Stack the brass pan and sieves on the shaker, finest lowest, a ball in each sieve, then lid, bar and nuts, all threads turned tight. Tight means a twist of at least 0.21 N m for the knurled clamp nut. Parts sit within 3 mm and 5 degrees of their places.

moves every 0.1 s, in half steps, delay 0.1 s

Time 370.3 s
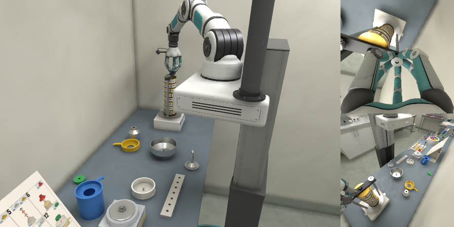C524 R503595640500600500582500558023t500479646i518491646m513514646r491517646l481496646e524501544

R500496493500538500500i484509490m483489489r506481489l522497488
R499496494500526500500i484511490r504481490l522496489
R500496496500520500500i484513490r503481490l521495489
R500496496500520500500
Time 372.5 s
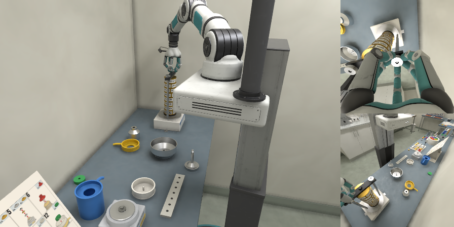C524 R503595640500600499599500512023t500480646i520499645m512515646r489516646l486485645e524502544

R501496494t500505498i493502497m495494496r502491496l506506497
Rt500499500i500501500m500500501r500499500l500499500
R502496496i501501500m500501500r499500500
R502496496l499500500
R502488496t500500499i500501499m500501499r498500499
R502478496t500498499i501500499m500502499r498501499l498500499
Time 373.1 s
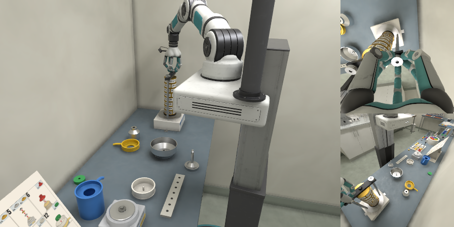C524 R503594639500600499599500512027t500477646i522498646m514516647r489518646l485484645e524501544

R501464494t500494500i505498499m503506499r495505500l492500500
R501454490t500490501i509494501m506509500r493508501l487502501
R503454479t500488501i511492501m507511501r492510501l484503502
R507466462t500488500i512492501m507511500r492510500l484502501
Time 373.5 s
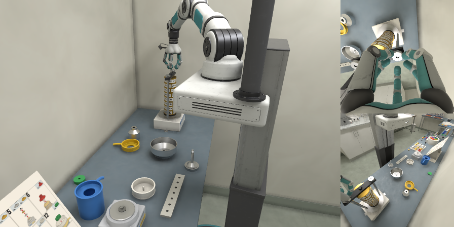C524 R503588639500600499599500511037t500472646i526497645m516521646r485521646l479485645e524497543

R513478445t500488500i512493500m507510500r492510500l486500500
R516486427500498500500t500492500m505508500l490499500
R520488412t500496500i505497500l493500500
R523486401500500500500
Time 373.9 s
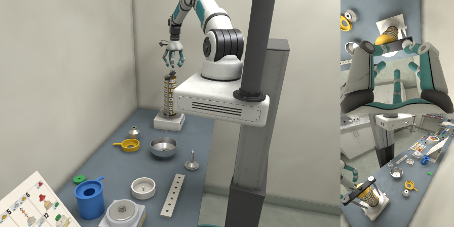C524 R505583628500600500599500512065t500458647i539488646m523532646r476532646l463486646e526483535

R521488402
R519490410r500501500
R515492434
R510494459
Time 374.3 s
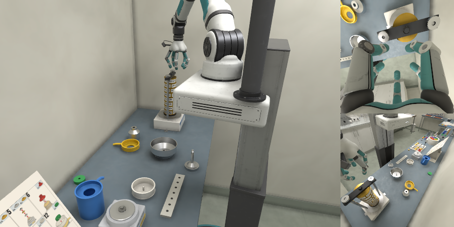C524 R510581608500600500599500512069t500457646i540487646m525535646r475534647l459487646e528466522

R505496478
hold
hold
hold
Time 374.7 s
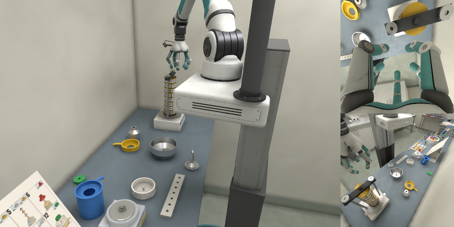C524 R511580603500600500599500512069t500457646i540487646m525535646r475535647l459487646e529463519

hold
hold
hold
hold
